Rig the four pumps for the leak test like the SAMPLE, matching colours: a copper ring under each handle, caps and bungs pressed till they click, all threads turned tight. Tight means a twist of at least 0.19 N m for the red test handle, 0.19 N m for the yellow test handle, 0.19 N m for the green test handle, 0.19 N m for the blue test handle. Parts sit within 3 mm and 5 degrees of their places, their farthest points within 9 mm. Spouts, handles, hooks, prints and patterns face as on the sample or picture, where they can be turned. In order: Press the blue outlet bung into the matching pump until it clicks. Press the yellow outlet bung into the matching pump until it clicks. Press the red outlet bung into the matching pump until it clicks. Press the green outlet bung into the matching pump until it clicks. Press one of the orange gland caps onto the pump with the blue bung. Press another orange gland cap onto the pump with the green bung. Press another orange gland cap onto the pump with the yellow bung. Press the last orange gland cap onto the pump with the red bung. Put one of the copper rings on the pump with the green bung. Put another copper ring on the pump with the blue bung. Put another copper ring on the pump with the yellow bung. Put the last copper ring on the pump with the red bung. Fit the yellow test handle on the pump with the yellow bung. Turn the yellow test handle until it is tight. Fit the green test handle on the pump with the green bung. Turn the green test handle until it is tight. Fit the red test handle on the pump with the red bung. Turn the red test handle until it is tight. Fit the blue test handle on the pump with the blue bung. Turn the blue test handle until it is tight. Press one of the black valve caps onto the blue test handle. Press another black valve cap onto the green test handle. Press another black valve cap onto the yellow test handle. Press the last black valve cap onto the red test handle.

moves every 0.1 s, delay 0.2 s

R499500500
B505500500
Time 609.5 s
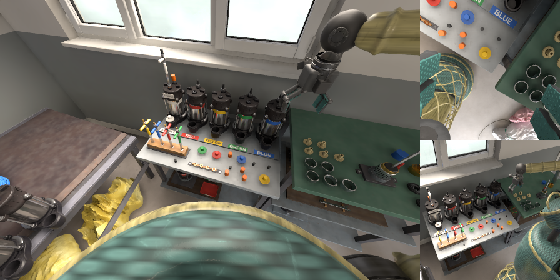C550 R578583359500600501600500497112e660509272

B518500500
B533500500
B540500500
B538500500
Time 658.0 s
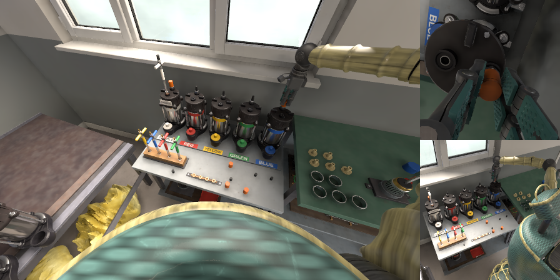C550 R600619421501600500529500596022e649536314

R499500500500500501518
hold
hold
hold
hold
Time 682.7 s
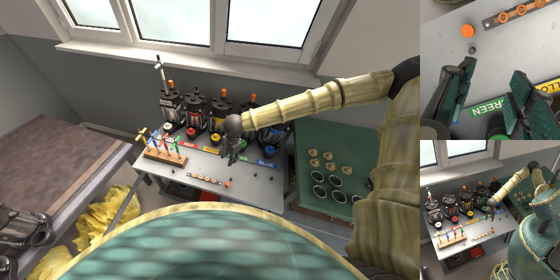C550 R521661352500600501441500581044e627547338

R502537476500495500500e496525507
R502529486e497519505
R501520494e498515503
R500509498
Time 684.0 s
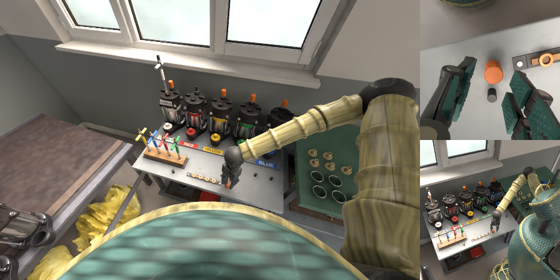C550 R522685337500600500432500573044e624563343

R499519500e496515503
R500515500e500513501
R500510500
hold
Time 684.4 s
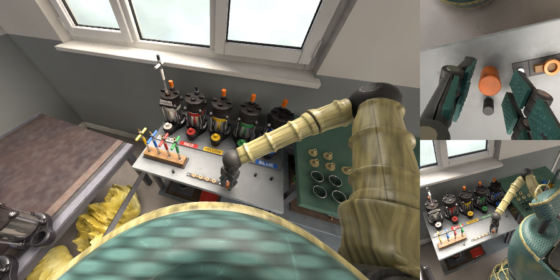C550 R521693337500600500431500573044e621567345

R499501499
hold
R500500499500500500471
hold
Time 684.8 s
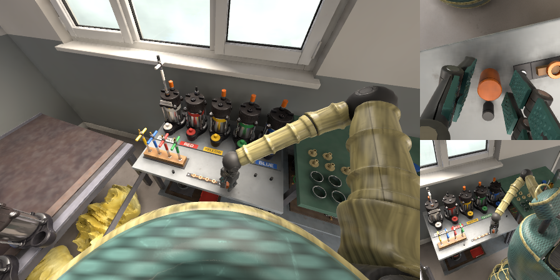C550 R521695337500600500431500573044e621570345

hold
hold
hold
hold
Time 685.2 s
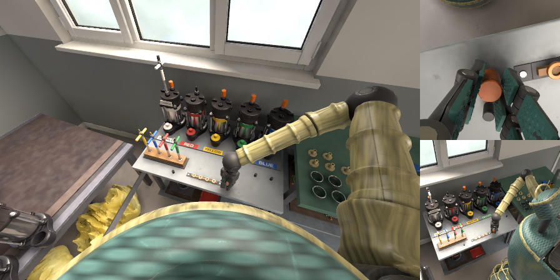C550 R521695337500600500431500573023e621570345

hold
R500499500500500500490
hold
hold
R499500500
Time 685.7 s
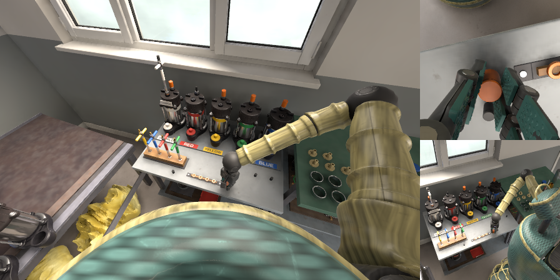C550 R521695337500600500431500573022e621570345

hold
hold
R500500500
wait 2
R500491500
R499481501500501500500
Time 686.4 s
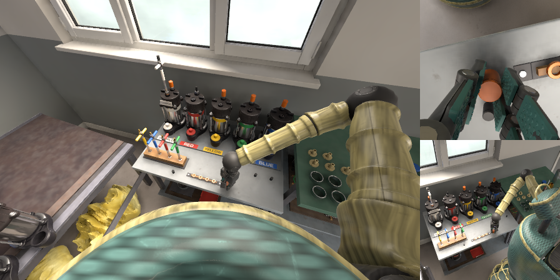C550 R521695337500600500431500573022e621570345

R497468504500502500500e507480495
R495458510500504500500e506473494
R491452520500506500500e500466496
R486450530499507500500e496466498
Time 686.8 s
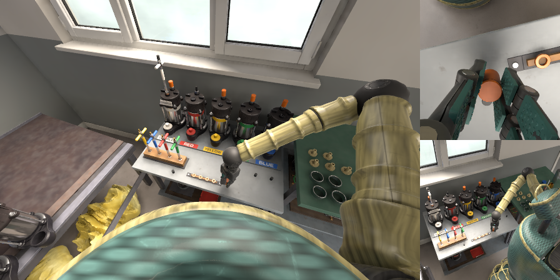C550 R521684338500600500433500574022e622564344

R482452537499508500500e491471500
R480454541500510500500e488474502
R479459543500512500500e485479504
R478461546500513500500e482482506
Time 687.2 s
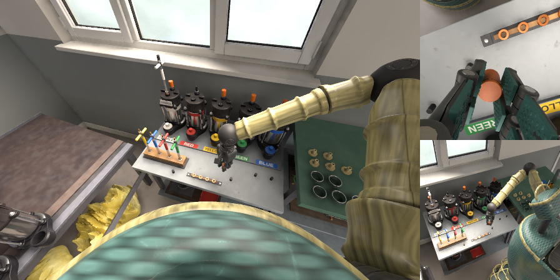C550 R516666349500600500440500580022e621550342

R478464547500514500500e480484507
R477465549501516500500e478485508
R477466550501517500500e475487509
R477467550501517500500e472489510
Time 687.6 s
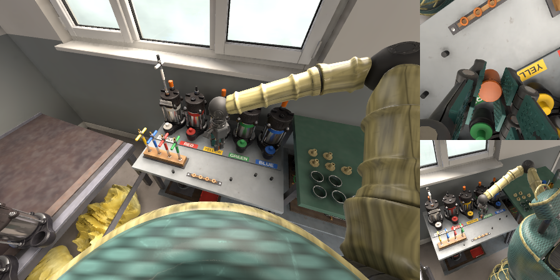C550 R505647371500600499460501592022e614542345

R477469550501517500500e471490510
R476470551501518500500e469491510
R476470551501517500500e467491510
R476470552501516500500e465495511
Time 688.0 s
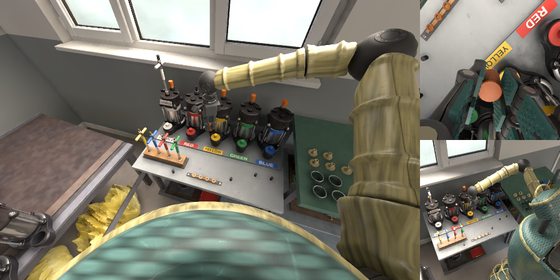C550 R495632393500600499485501599022e602537349

R478472552501515500500e463496511
R478473553501514500500e460499511
R479474554501512500500e458500510
R480476556501510499500e454504510
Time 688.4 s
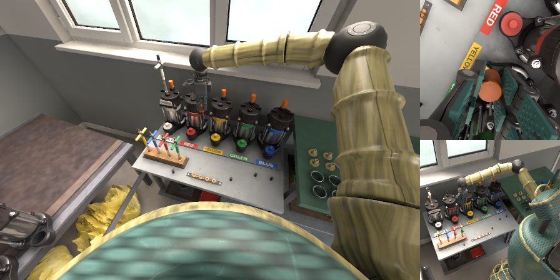C550 R485620416500600499509501600022e587534354

R482479557501509499500e451508510
R484484557502508500500e449512509
R489490553502506500500e451515507
R495496545502504500500e456518507
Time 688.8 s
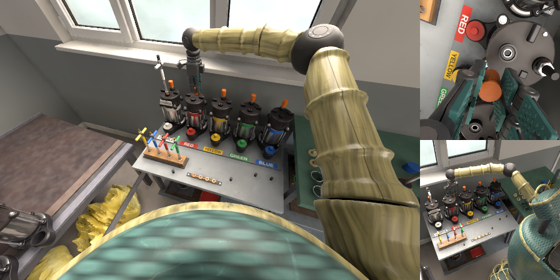C550 R477610440500600498524502597022e567537358

R499501533e468516505
R502505522
R503504511501500499500
hold
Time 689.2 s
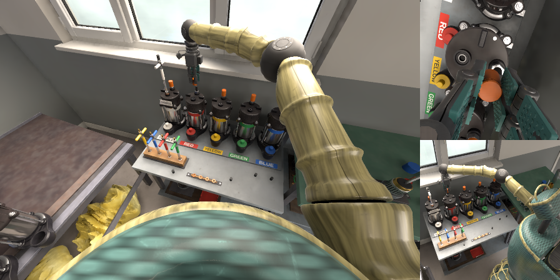C550 R475608456499600499529501596022e549544361

hold
hold
hold
hold
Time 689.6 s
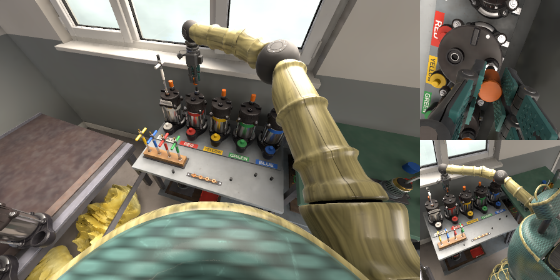C550 R475609459500600500529500596022e546545361

R501505500
R503509500
R503510501
R502508501
R500507500
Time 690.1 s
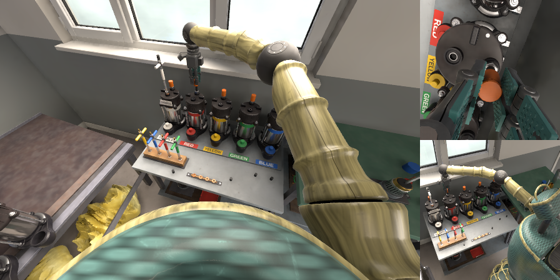C550 R476611459500600500529500596022e546546361

R499508499
R500510500
R500512500
R500515500
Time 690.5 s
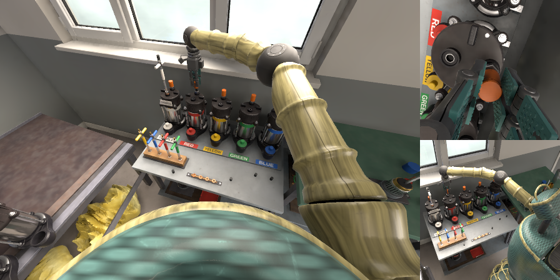C550 R476615459500600500529500596022e546548362

R500517499
R500517500e503511501
R500518500
R499519500
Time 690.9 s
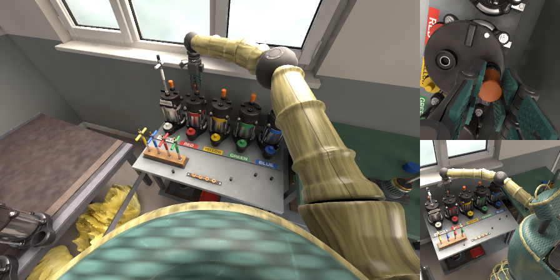C550 R476620459500600500529500596022e547550363

R499518500
R499511500
R499503500
R500502500
hold
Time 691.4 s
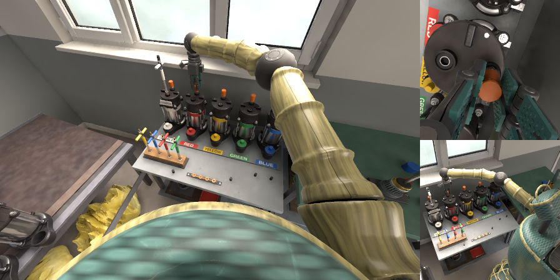C550 R476620460500600500529500596022e546551363

hold
R500501500
R500500500500500500518
hold
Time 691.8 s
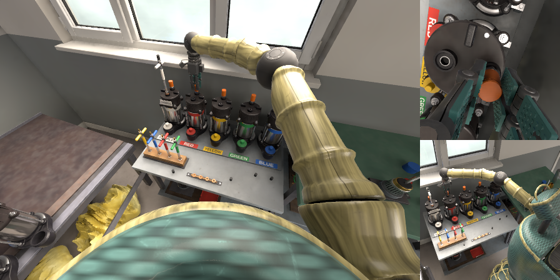C550 R476620459500600500529500596022e547550362

hold
hold
hold
hold
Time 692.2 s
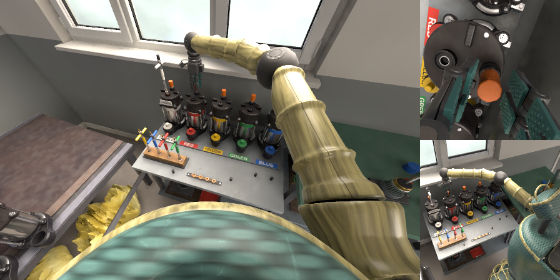C550 R476620459500600500529500596040e547550362

R499491499
R499482498500500500494
R497475489
R495475476e520478496
R496484461e534477495
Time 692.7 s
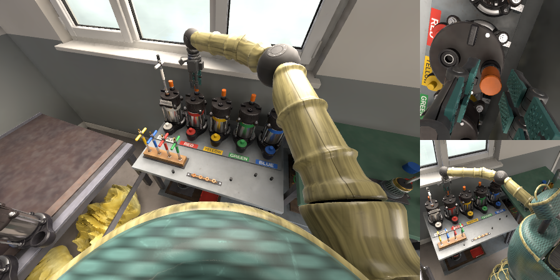C550 R476615458500600500529500596034e547548362

R498496448e542476493
R500510442e541481493
R502520440e539488493
R504529442e535494494
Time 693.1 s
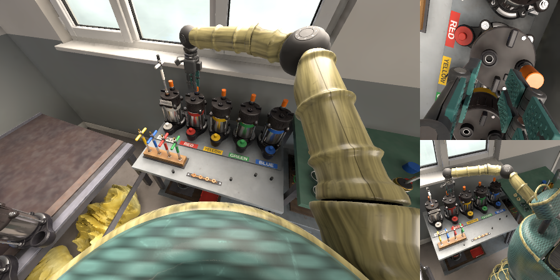C550 R474610440500600501529499596034e560538359

R505532444e530498495
R505535445e525501496
R506536447e521502496
R506538447e518505497
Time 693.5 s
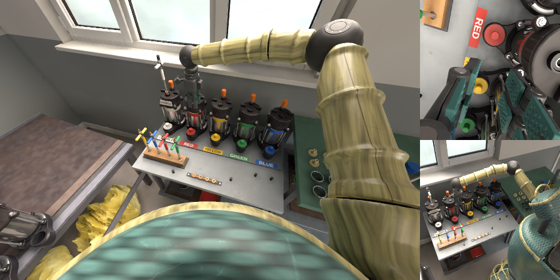C550 R476623416500600501529499596034e575534356

R507538448e516507498
R507540449e512509500
R507540450e508510501
R507541451e504511502
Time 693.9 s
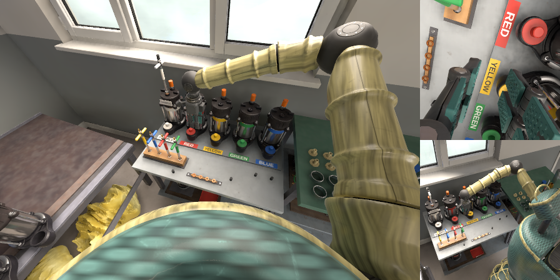C550 R479638393500600501529499596034e583535355

R506541452e501513503
R506542453e500514504
R506543453e497517505
R506545456e494521506
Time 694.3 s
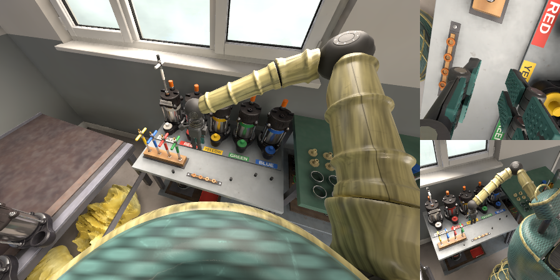C550 R481654375500600501529499596034e586539356

R505546460e492524507
R504543468e492526507
R503538476e492525506
R502530485e494522504
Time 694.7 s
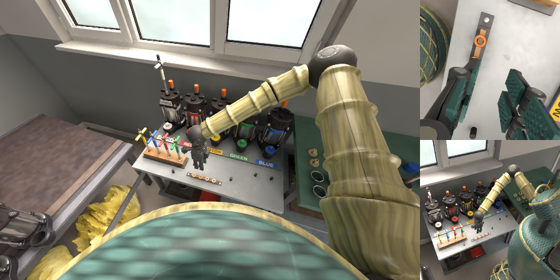C550 R484676354500600500529500596034e583548358

R501521493e496515503
R501510499
hold
R500500499
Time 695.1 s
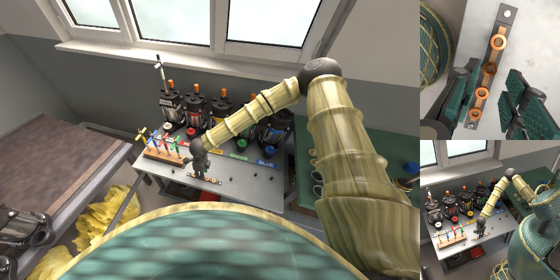C550 R485688349500600500529500596034e580557360

hold
R499501500
R496507500
R494514500
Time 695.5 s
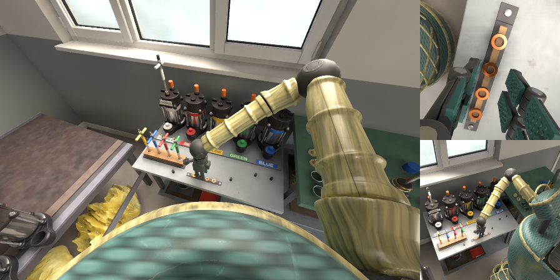C550 R485688349500600500529500596034e580557360

R495517500
R498516500
R500509499e499508501
Re502504500
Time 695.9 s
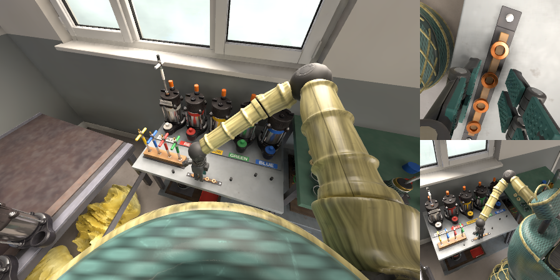C550 R483694349500600500529500596034e577561361

hold
R499500500
R499500500500500500480
R500500500
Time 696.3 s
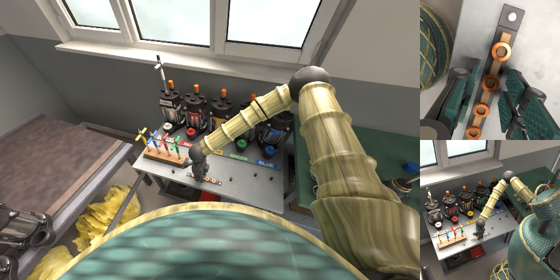C550 R483696349500600500529500596034e577563362

hold
hold
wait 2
R500492500
R500482500
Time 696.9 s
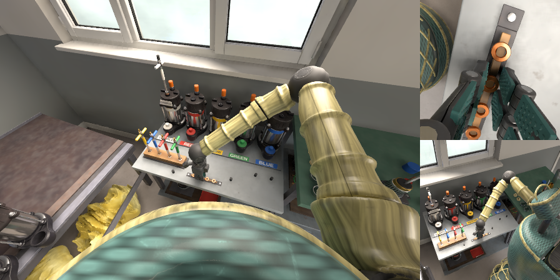C550 R483696349500600500529500596017e577563362

R501469502e510478496
R505459504e516472493
R512451511e524465489
R519448517e531462486
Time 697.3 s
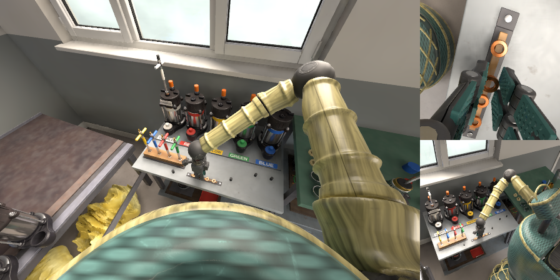C550 R483691349500600500529500596017e579558361

R526449522e537464482
R530452526e541467479
R533457528e540475478
R535459531e540479477
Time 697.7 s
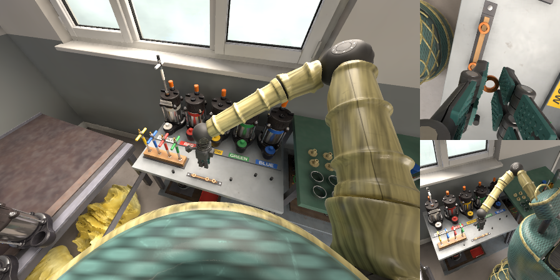C550 R491667356500600500529500596017e592542355

R537462532e538483477
R539464533e537486476
R539466534e534488477
R539468535e530491478
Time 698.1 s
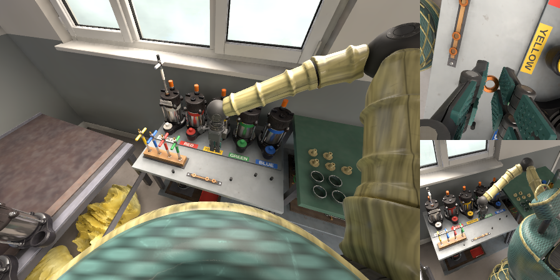C550 R506649368500600500529500596017e609532344

R539469535e526493480
R539470536e524494481
R540471538e520496484
R539475539e516499487
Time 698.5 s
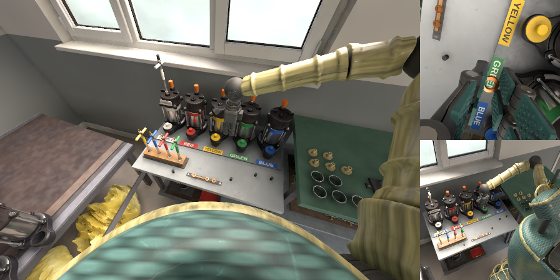C550 R524634383500600500529500596017e623528334

R538478542e511500491
R535482543e506502496
R530490541e502505501
R524498536
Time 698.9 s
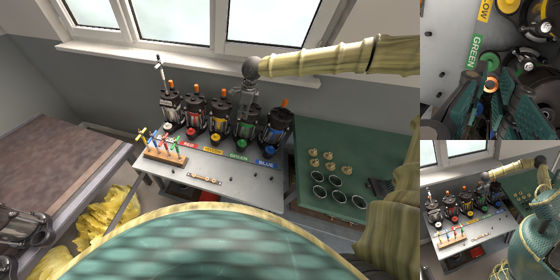C550 R539624398500600500529500596017e630528329

R515503528
R507505518
R502504508
hold
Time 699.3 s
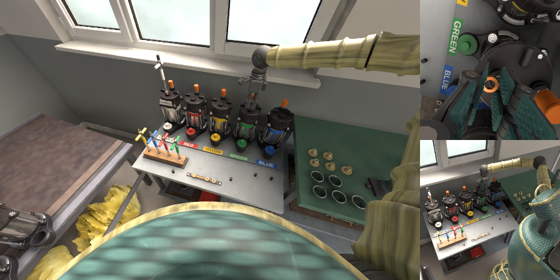C550 R551620415500600499529501596017e630530330

hold
hold
hold
hold
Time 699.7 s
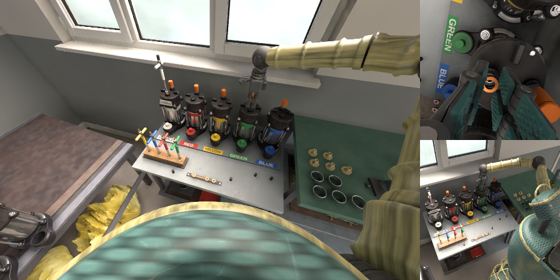C550 R553621418500600500529500596017e629531331

hold
R498500500
hold
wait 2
R502504499
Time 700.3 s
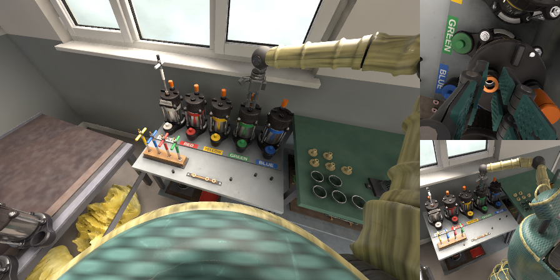C550 R552621418500600500529500596017e629531331

R503508499
R503509499
R502508500e503506500
R501507500
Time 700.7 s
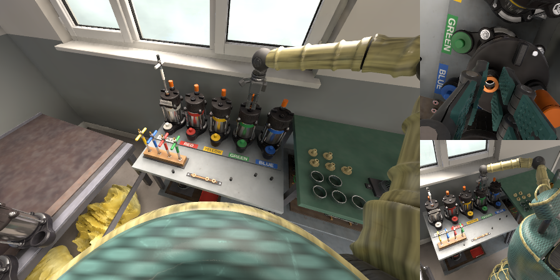C550 R553623418500600500529500596017e629531331

R500506500
hold
hold
hold
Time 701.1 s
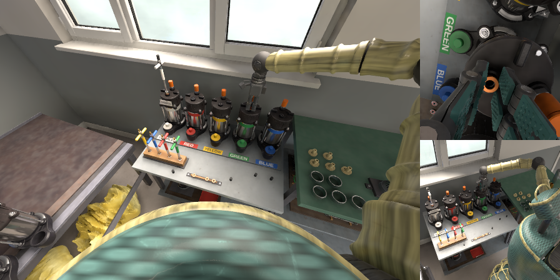C550 R554627418500600500529500596017e630533331

R499500499500500500511
hold
hold
hold
hold
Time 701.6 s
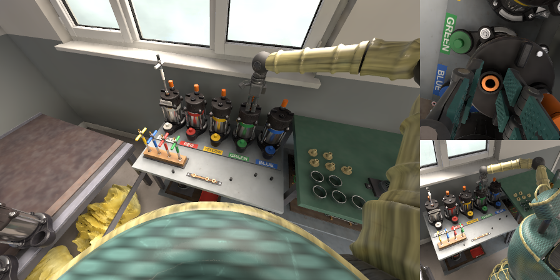C550 R554627418500600500529500596029e630533332

hold
R499494498
R497488493500500500506
R493488482
R487493471e508494491
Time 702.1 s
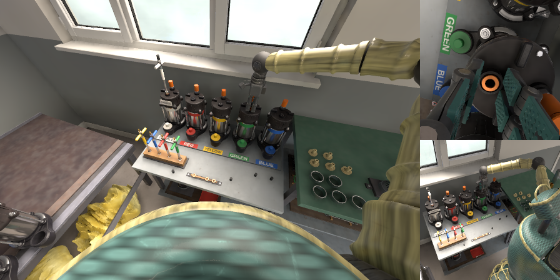C550 R554626418500600500529500596028e630533331

R480503460e508497492
R474513453e505496494
R471521452e500498499
R469526453e495502505
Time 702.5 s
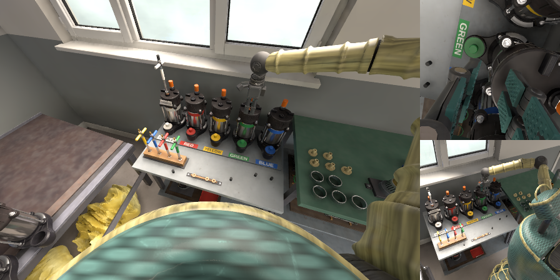C550 R548624406500600500529500596034e633530328

R469531455e492505509
R469533456e489506512
R469535457e485508515
R469536458e481510518
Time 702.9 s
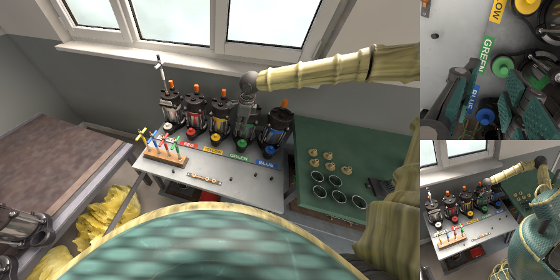C550 R535635386501600501529499596034e631530329

R469538459e479513520
R470539461e476516522
R472540462e473519523
R473541463e472522523
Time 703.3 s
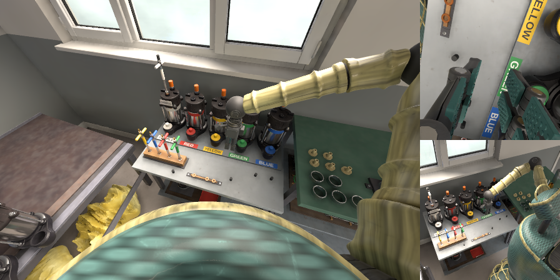C550 R524648370501600500529499596034e623534337

R474544465e469528524
R476545467e469531523
R481542475e475533518
R487539482e482533513
